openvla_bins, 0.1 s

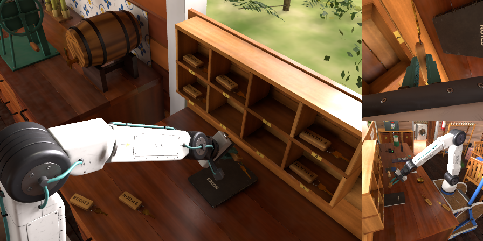R 160 104 1102, 62 17 77, -63 70 35, 15. Camera 1008, -1 -74 -68

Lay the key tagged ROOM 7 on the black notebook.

126 130 135 122 130 143 1
